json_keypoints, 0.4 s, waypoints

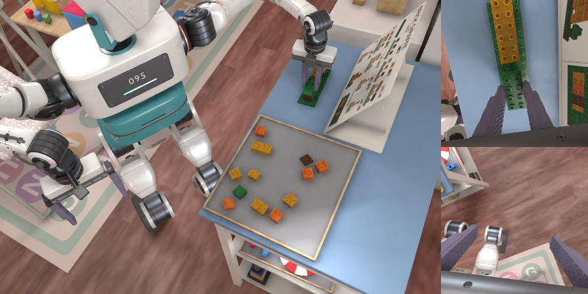R 369 -241 990, 0 0 -100, 0 -100 0, 128. L 246 528 834, 0 0 -100, 83 56 0, 30. Camera 932 -99 1829, -53 20 -82, 50 86 -11
{"right": {"points": [369.4, -240.8, 1110.0, 369.5, -166.8, 990.0, 369.4, -314.8, 990.0]}, "left": {"points": [245.4, 527.5, 953.9, 266.8, 541.6, 834.0, 225.0, 513.7, 833.8]}}

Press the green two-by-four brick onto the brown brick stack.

{"right": {"points": [369.4, -240.7, 1110.0, 369.5, -166.7, 990.0, 369.4, -314.7, 990.0]}, "left": {"points": [245.2, 527.6, 942.9, 254.2, 533.3, 822.9, 237.2, 522.2, 822.9]}}
